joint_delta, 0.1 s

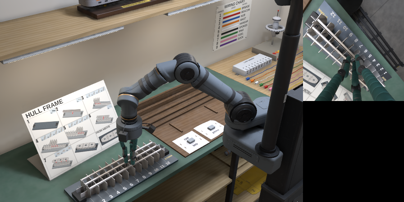R joints -77 22 44 84 -17 61 -51, 345 505 96, 1 0 -100, -100 0 -1, 18. Torso joints 808. Base. Camera -621 1228 1125, 64 -56 -53, -65 -76 1

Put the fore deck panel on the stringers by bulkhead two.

R501509468536501497490500 B500500500
